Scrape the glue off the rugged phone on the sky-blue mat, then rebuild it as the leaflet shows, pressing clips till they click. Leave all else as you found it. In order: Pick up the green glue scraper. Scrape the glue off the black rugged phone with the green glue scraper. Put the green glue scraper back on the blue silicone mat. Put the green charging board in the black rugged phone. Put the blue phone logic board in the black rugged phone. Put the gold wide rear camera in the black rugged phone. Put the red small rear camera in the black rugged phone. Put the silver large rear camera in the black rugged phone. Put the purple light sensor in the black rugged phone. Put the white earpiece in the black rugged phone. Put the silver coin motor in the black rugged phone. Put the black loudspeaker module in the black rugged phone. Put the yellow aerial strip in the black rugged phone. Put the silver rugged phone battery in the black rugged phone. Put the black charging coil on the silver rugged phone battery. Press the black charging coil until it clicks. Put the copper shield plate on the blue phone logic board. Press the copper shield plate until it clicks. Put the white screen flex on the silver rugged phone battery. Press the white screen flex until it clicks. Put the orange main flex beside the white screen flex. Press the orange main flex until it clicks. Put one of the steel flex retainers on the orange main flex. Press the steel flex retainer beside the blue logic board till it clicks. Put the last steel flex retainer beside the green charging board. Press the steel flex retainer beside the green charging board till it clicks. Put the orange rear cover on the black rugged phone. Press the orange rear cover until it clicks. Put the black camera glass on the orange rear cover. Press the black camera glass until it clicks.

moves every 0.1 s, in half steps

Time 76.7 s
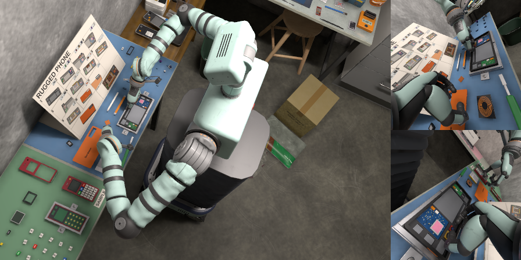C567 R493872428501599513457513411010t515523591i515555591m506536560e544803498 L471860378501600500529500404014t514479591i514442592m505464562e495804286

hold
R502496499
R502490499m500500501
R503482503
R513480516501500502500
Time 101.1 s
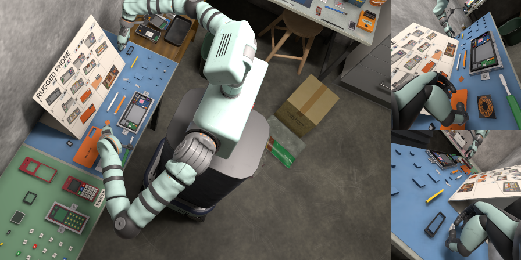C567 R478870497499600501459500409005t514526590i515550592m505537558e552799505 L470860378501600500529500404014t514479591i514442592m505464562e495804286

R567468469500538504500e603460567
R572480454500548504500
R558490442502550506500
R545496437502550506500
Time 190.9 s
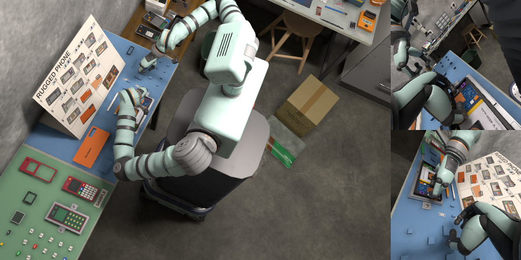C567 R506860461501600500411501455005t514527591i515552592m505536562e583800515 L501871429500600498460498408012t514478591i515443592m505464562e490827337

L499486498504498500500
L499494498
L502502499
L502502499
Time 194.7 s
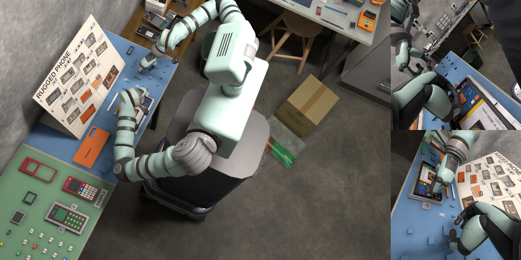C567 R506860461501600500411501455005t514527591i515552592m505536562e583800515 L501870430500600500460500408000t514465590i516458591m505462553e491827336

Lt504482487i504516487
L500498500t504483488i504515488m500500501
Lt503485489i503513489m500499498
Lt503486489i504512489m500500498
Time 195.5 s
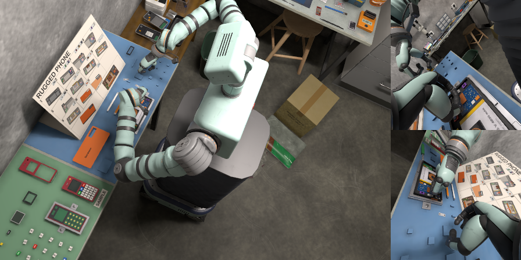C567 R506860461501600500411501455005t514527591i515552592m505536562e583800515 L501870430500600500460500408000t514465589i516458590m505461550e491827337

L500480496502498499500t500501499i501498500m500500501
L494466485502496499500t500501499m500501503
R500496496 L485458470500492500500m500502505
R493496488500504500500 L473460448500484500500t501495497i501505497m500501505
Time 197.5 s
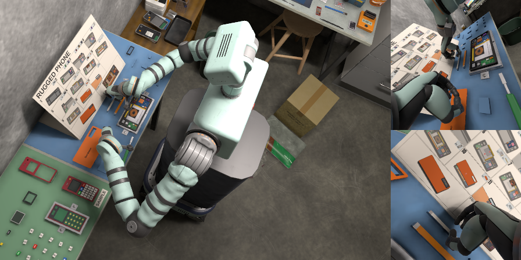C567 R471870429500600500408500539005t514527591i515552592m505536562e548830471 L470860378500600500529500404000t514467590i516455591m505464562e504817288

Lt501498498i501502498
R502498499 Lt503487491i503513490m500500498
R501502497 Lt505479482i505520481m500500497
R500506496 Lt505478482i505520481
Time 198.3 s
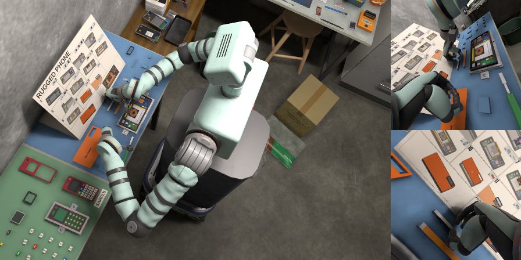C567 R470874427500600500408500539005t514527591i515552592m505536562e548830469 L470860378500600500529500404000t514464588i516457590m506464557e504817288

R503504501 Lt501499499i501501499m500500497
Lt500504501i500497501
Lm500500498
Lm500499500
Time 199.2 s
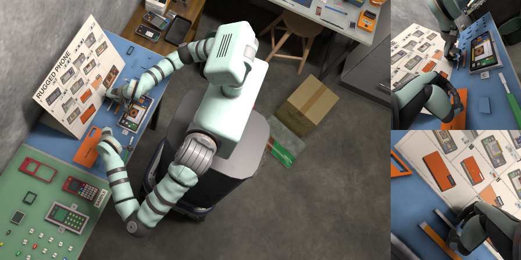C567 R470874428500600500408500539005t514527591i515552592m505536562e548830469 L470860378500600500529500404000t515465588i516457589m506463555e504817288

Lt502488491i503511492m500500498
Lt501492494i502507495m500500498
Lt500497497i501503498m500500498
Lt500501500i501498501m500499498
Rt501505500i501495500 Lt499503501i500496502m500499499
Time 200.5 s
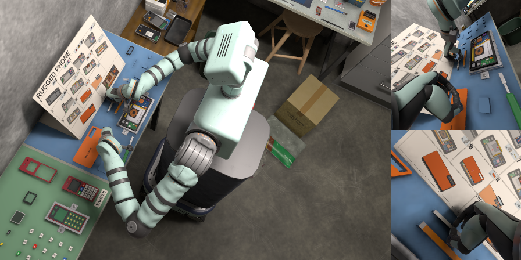C567 R470874428500600500408500539000t515530591i516546592m505536561e548830469 L470860378500600500529500404000t515465588i516457589m506463553e504817288

R503486501i501497499 Lt501495496i502505496m500500498
R508478499m500500498 Lt500500499i501501499m500500498
R518472492501502502500 Lt499504501i499497502m500499498
R534474483e515510495 Li497496502m500500501
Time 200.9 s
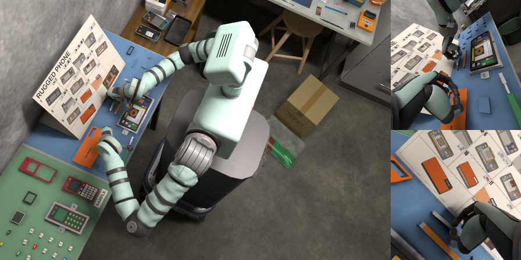C567 R473870426499600500408499540000t514531591i516546592m505536558e549831469 L470860378500600500529500404000t514467588i517455590m506462551e504817288

R554482474502502504500e527520493 Lm500500503
R570492465502502506500e541530484 Lt502490495i502509494m500501505
R580496459502504506500e550536474 Lt504480486i504519484
R582498458502504504500e551534471 Lt505477481i506521480m500500501
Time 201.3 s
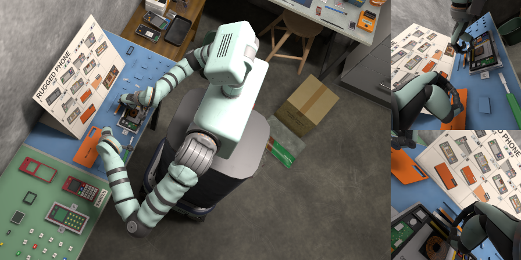C567 R488868418495600502409495541000t514531591i516546592m505536558e557837466 L470860378500600500529500404000t515465587i516457589m506463555e504817288

R576498463502502504500e546530471 Lt504481485i505517485m500500498
R557500471503502503500e536522478 Lt503484489i504514489
R538504481 Lt502488492i503511492m500500498
R522504490 Lt501493495i502507495m500500498
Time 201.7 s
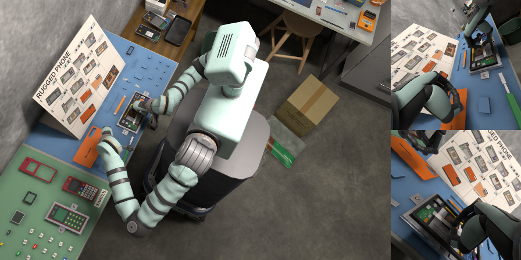C567 R499869413494600503410493542000t514531591i516546592m505536558e565842461 L470860378500600500529500404000t515465588i516457590m506463553e504817288

Lt501497498i502503498m500500498
Lt500502500i501499500m500500498
Lt500504501i500496501m500499499
Lm500500502
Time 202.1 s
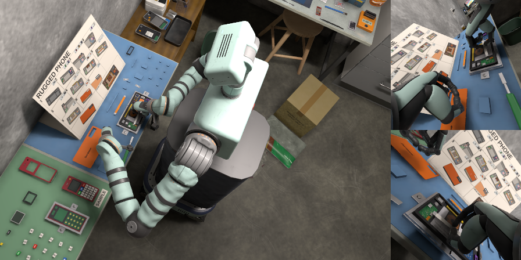C567 R499869412494600503410493542000t514531591i516546592m505536558e566842461 L470860378500600500529500404000t515467588i517454590m506462551e504817288

R501498502498504501500 Lt501497499i500503499m500500504
R501500502497508497500 Lt503485491i503515490m500501504
R501504502496512495500 Lt505477482i505522481m500500502
R502506499496512495500 Lt504479483i505519483m500499499
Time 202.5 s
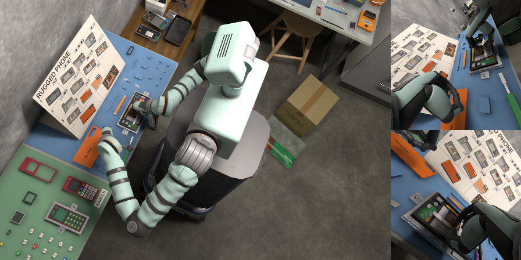C567 R499870413496600502412496547000t514531591i516546592m505536558e567843458 L470860378500600500529500404000t515465588i516457589m506463555e504817288

R502506499 Lt503482487i504516487m500500498
R501504502500502500500 Lt503486490i504512490m500500498
Lt502490493i503509493m500500498
Lt501495496i502505496m500500498
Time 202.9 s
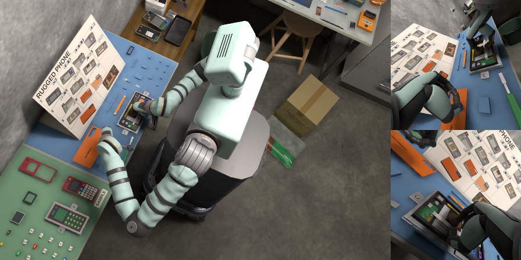C567 R499871412497600501414497550000t514531591i516546592m505536558e567843457 L470860378500600500529500404000t515465588i516457590m506463553e504817288

R503498501 Lt500500499i501501499m500500498
Lt499504501i499496502m500499498
Lm500499501
Rt501502499i500498499 Lm500500504
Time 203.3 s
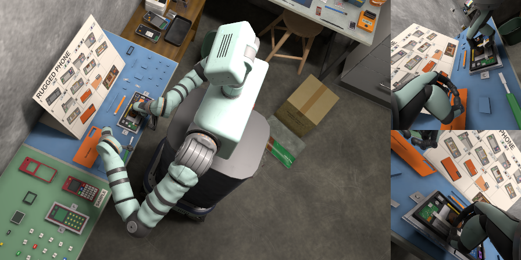C567 R499871412497600501414497550000t514531591i516546592m505536558e567843457 L470860378500600500529500404000t515468588i517454591m506462551e504817288

Rt500499500i500499500 Lt502490495i502510494m500501505
Ri500501500 Lt504480486i504519484
Rt500498500i500502500 Lt505477481i506521480m500500501
Rt500496500i500506500m500500501 Lt504481485i505517485m500500498
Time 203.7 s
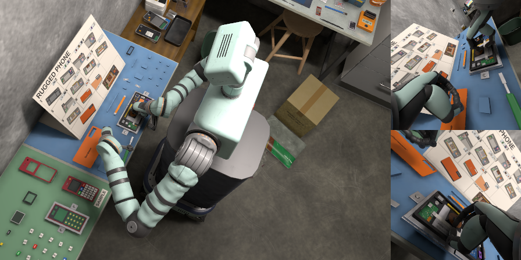C567 R499871412497600501414497550000t514529591i516547592m505536558e567843457 L470860378500600500529500404000t515465588i516457589m506463555e504817288

Rt500497500i499506500m500500502 Lt503484488i504514488
Rm500500503 Lt502488492i503511492m500500498
Rm500500503 Lt501493495i502507495m500500498
Lt501497498i502503498m500500498
Lt500502500i501499500m500500498
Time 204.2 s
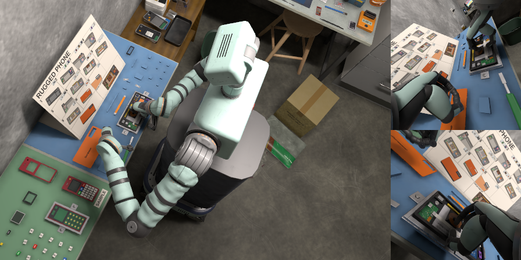C567 R499871412497600501413497550005t514527591i515552592m505536561e567843457 L470860378500600500529500404000t515465588i516457590m506463552e504817288

R503498501496500502500i500499499 Lt499504501i500497501m500499499
R503498501490500507500 Lm500500502
R503498503484500509500 Lt500497499i500503499m499500504
R503496503481500511500e503492538 Lt503485491i503514490m499501504
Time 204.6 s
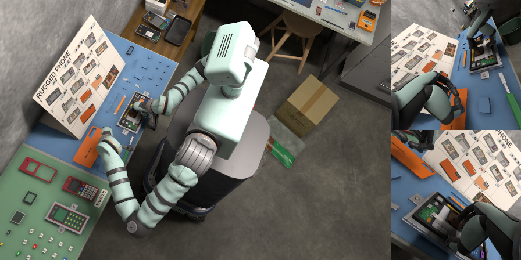C567 R499871412494600496414497550005t514526591i515552592m505536562e569843460 L470860378500600500529500404000t514468589i517454590m506463552e504817288

R503498503481500511500 Lt505477482i505521481m500500502
R503498501482500510500 Li505519483m500499499
R501494502488500507500 Lt504483487i505516487m500500498
R503488501 Lt503486490i504513490m500500498
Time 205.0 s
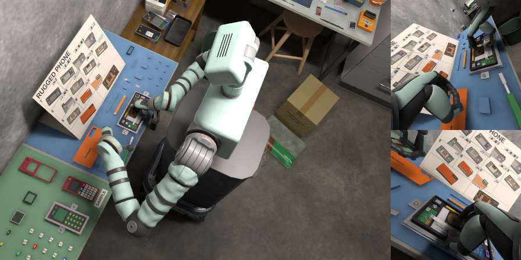C567 R499871412486597482414497551005t514526591i515552591m505536562e570842467 L470860378500600500529500404000t514465588i516457590m505462554e504817288

R503484501498494501500 Lt502490493i503509493m500500498
R502486499502482499500 Lt502495496i502505496m500500498
R500490500504468498500 Lt501500499i501501499m500499498
R499494503506452498500e461458565 Lt500504501i499497502m500499498
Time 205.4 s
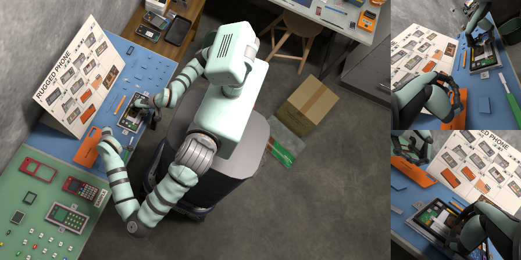C567 R499869412489598481408497539005t514527591i515552591m505536562e568839472 L470860378500600500529500404000t515465588i519457589m505462551e504817288

R500496500507438497500 Li497496502m500500501
R500496500509432496500 Lm500501503
R500496500510432498500 Lt501490495i501509494m500501505
R500496500508432499500e448428555 Lt503480486i504519484
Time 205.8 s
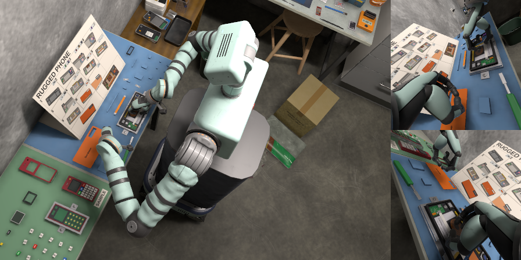C567 R498869412499599486400498491005t514527591i515552591m505536562e558827486 L470860378500600500529500404000t515466588i516456590m505463554e504817288

R501496497508430499500 Lt505477481i506521480m500500501
R501496497509430500500 Lt504481485i505517485m500500498
R499496498508432503500 Lt503484489i504514489
R501498497506430504500 Lt502488492i503511492m500500498
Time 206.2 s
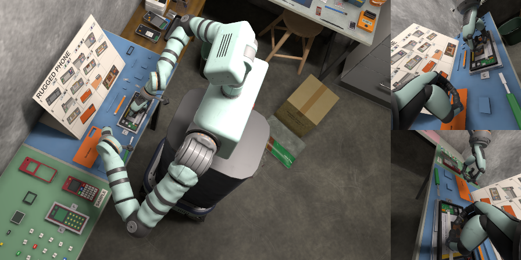C567 R498869412504600494418499443005t514527591i515552591m505536562e547812494 L470860378500600500529500404000t515465588i516457590m505463553e504817288

R502498499507432506500 Lt501493495i502507495m500500498
R502498499507436506500 Lt501497498i502503498m500500498
R502500499504448505500e450432489 Lt500502500i501499500m500499498
R500504500502464504500 Lt500504501i500497501m500499499
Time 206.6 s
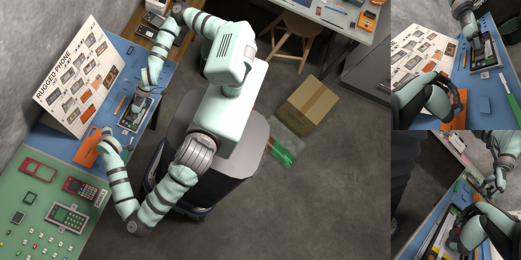C567 R498869411501600499452500412005t514527591i515552591m505536562e536797494 L470860378500600500529500404000t515465588i518456590m505463551e504817288

R503504501501480502500 Lm500500502
R503502501 Lt500497499i500503499m500501504
Lt502485491i503514490m500501505
Lt505477482i505521481m500500502
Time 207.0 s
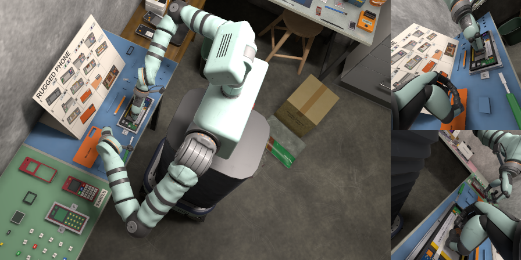C567 R498870412500600500460500408005t514527591i515552591m505536562e534794493 L470860378500600500529500404000t515465588i517457589m505463554e504817288

Li505519483m500499499
Rt500505500i500495500 Lt504483487i505516487m500500498
Lt503486490i504512490m500500498
Ri500495500 Lt502490493i503509493m500500498
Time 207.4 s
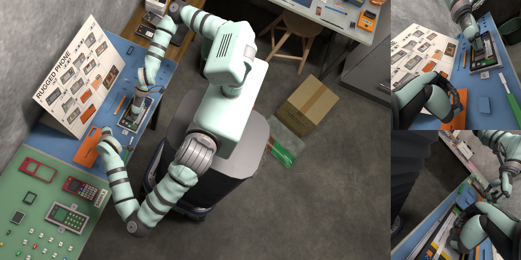C567 R498870411500600500460500408000t514530591i515548592m505536562e534794493 L470860378500600500529500404000t514465588i516457590m505463553e504817288

Rt500503500i500495500 Lt502495496i502505496m500500498
Rt500503500i500495500 Lt501500499i501501499m500499498
Rt500503500 Lt500504501i499496502m500499498
Rt500504500 Lt499504501m500500501
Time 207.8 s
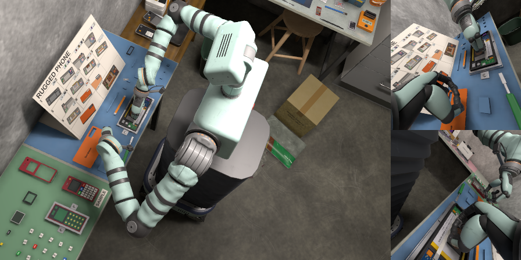C567 R498870411500600500460500408000t514533591i516544592m505536562e534794493 L470860378500600500529500404000t515467588i517455590m505462551e504817288

R503500501t501502498i501497498 Lm500501503
R503502501t502512492i503488491m500500499 Lt501490495i501510494m500501505
R503502501t501508495i502490494m500500497 Lt503480486i504519484
R503504501t501503498i501496498 Lt505476481i506521479m500500501
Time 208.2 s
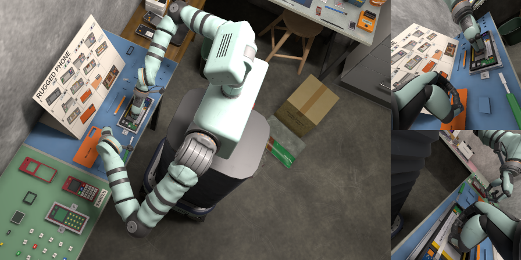C567 R498871412500600500460500408000t515534590i516542591m505536560e534794493 L470860378500600500529500404000t515465587i516457589m505463555e504817288

R503508501t500501499i500498499m500500497 Lt504481485i505517485m500500498
R503510501i500499499m500500497 Lt503484489i504514489
R503510501t501507496i501495496 Lt502489492i503511492m500500498
R501514502t503517489i503486489m500501499 Lt502493495i503507495m500500498
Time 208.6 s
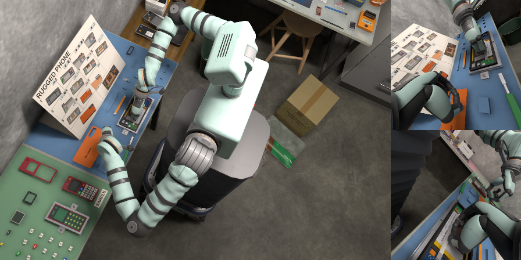C567 R498872412500600500460500408000t514533589i516542590m505536557e534795492 L471860378500600500529500404000t515465588i516457590m506463553e504817288

R501518502t506525480i506478480m500501499 Lt501497498i502503498m500500498
R501518502t506527479i506477479m500501498 Lt500502500i501499500m500499498
Rm500500498 Lt500504501i500497501m500499499
R502514504m500500498 Lm500500502
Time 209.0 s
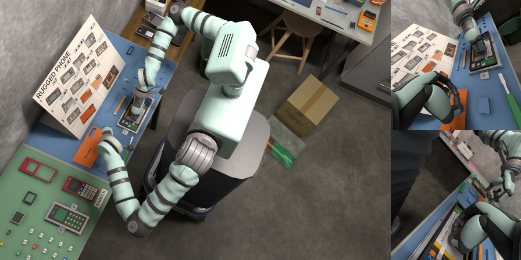C567 R498872411500600499460499408000t515534589i517541590m505537555e534795492 L471860378500600500529500404000t515467588i517455590m506462551e504817288

R502506504m500500498 Lt500497499i500503499m500501504
R501498502i506477478 Lt503485491i503514490m500501504
R501488502502498499500i506477477 Lt505476482i505521481m500500502
R503484501t505524481i505479480 Lt505479483i505519483m500499499
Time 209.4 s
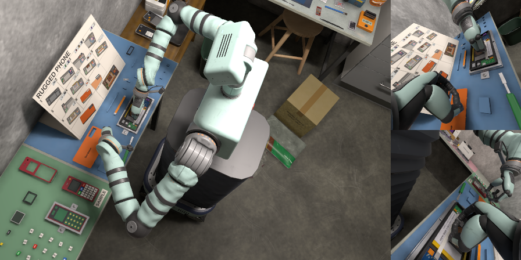C567 R498871412501600500461500408000t514535590i516542591m505537553e533794492 L470860378500600500529500404000t514465588i516457589m506463555e504817288

Rt504518487i504484487 Lt504483487i505516487m500500498
Rt504517488m500500501 Lt503486490i504513490m500500498
Rt504518487m500500502 Lt502490493i503509493m500500498
Rt504520485i504482485 Lt502495496i502505496m500500498
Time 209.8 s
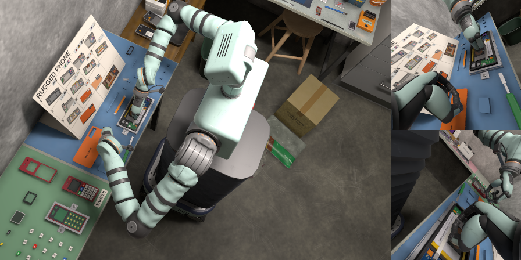C567 R498870412501600500461500408000t514535591i516542591m505537554e533793493 L470860378500600500529500404000t514465588i516457590m506463552e504817288

Rt505522482i505481482m500500501 Lt501500499i501501499m500499498
Rt504520484i504482484m500500499 Lt499504501i499497502m500499498
Rt504517487i504485487m500500498 Lt499504501i497496502m500500501
Rt503514489i503488489m500500498 Lt500501500i499498500m500501504
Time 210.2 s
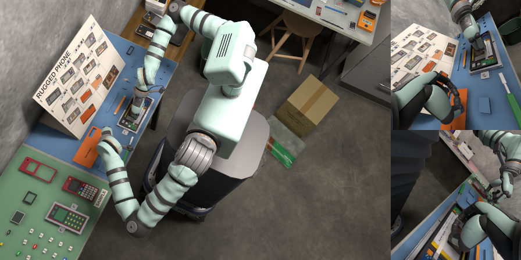C567 R498870412501600500461500408000t514535591i516542591m505537553e533793493 L470860378500600500529500404000t514468589i517454591m506462551e504817288

Rt502511491i503490491m500500498 Lt502488493i502511492m500501505
Rt502509492i503492492m500500498 Lt504478484i504520483
Rt501505495i502495496 Lt505478482i506520482m500499500
R501494502t501503496i502497497 Lt504482486i505517486m500500498
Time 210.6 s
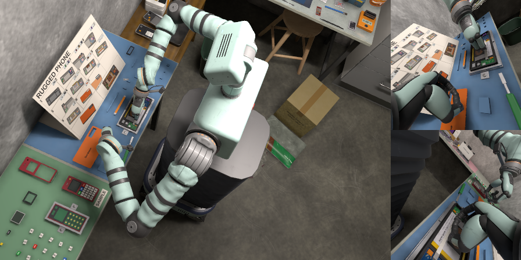C567 R498870412501600500461500408000t515535589i517542590m506537551e533793493 L470860378500600500529500404000t515465587i516457589m506463555e504817288

R501488502t500497499i500504500m500499505 Lt503486489i504513489m500500498
R501486502500508500500t500490501i497512502m500499507 Lt502489492i503510492m500500498
R497490503502520499500t500489502i497513503m500500510 Lt501494495i502506495m500500498
R492496508504538498500t500492502 Lt500498498i501502498m500500498
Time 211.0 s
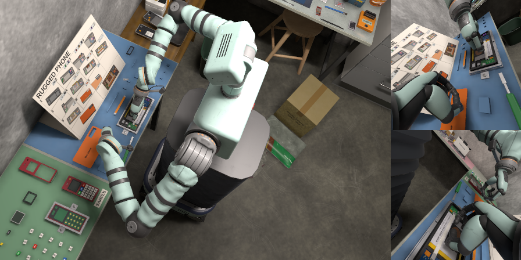C567 R497868412501600501451502413007t514526590i517553592m506536560e534794494 L470860378500600500529500404000t515465587i516457589m506463552e504817288

R486498513504556498500t500497501i499503501 Lt500503501i501498501m500499498
R477496518504568498500t500501500i499500500 Lt500504502i500497502m500499500
R469496524505574496500i499499500 Li500497502m500500503
R464498528505576496500i499499500 Lt501495498i501504498m500501505
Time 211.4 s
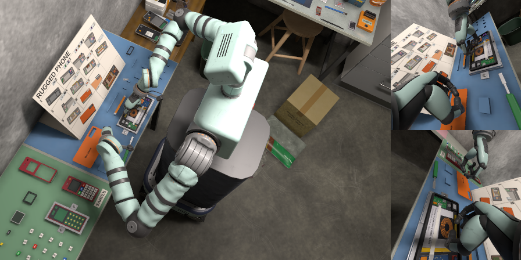C567 R492868417506600502415506448008t514525590i515554592m506537562e540805493 L470860378500600500529500404000t515468589i517454591m506462553e504817288

R459498531505574496500t500501500i499499500 Lt503483490i503515489
R459498531502574495500i500499500 Lt505476481i505522480m500500501
R464498527502574495500 Lt504480483i504519483m500500498
R469498524502574495500t500501500i500499500e487520464 Lt504483487i504516487
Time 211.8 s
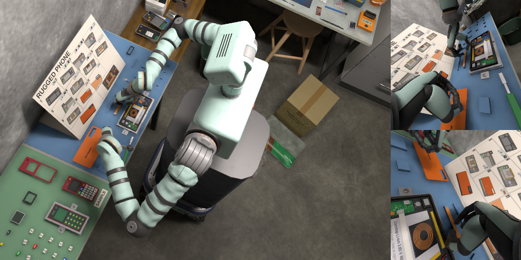C567 R484868422511599500401510494007t514526590i515553592m506537562e541812488 L470860378500600500529500404000t514465588i516457590m506463555e504817288

R476500521500570496500 Lt503487490i504512490m500500498
R484502513500556496500 Lt502491493i503509493m500500498
R492506508501538497500t500501500 Lt502496496i502505496m500500498
R498506505502522499500 Lt501500499i501500499m500500498
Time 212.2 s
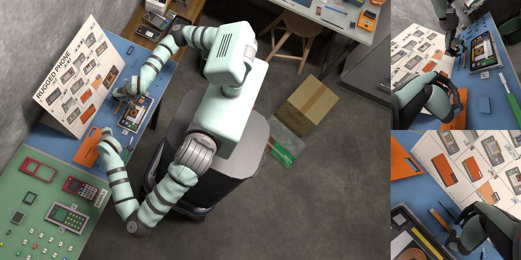C567 R480869426513599495408514536006t514526590i515553592m506537562e539815481 L470860378500600500529500404000t515465588i517457589m506463552e504817288

R501502502500508500500 Lt500504501i500496502m500499498
Ri500499500 Li497496502m500499501
Lm500500504
Lt501489494i501510493m500501505
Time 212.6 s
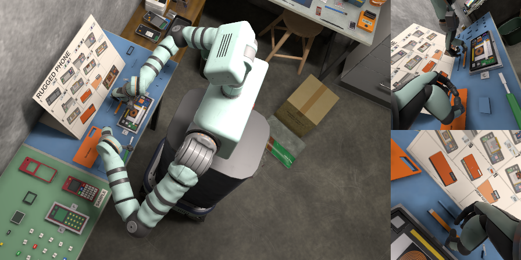C567 R479870426513599494409514539005t515527590i515552592m506537562e539816480 L470860378500600500529500404000t515468588i517454591m506462552e504817288

R502498499 Lt504479485i505520484
R501500497 Lt505477482i506521481m499500500
R500504496 Lt504481486i505517486m500500498
R499508494 Lt503485489i504514489
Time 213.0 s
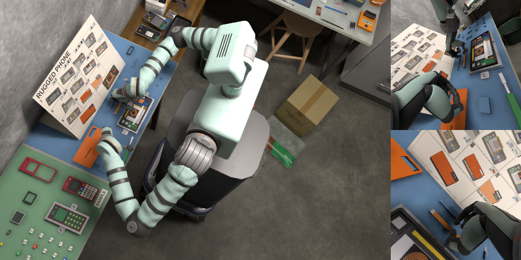C567 R479871425513599494409514539005t515527590i515552592m506537562e538816480 L470860378500600500529500404000t515465588i516457590m505463554e504817288

R498510494 Lt502489492i503510492m500500498
R499512498 Lt501493495i502507495m500500498
R502510499 Lt501498498i502503498m500500498
R503506501 Lt500502501i501498501m500499498
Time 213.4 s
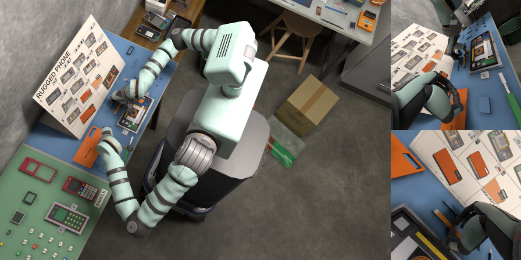C567 R478874424513599494409514539005t515527590i515552592m506537562e538817478 L470860378500600500529500404000t515465588i517457590m506463552e504817288

Lt500504501i500496502m500499500
Lm500500502
Lt500496497i500505497m500501504
Lt502484490i503516488m500501504
